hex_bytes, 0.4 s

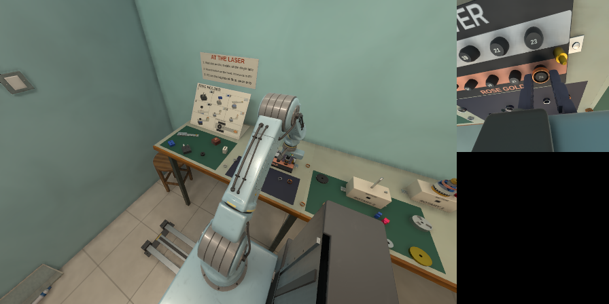R 314 610 593, 0 100 -1, 87 0 -49, 25. Base. Camera 648, 0 68 73, 100 0 0

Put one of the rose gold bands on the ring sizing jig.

80080787B800800800FFF800800800
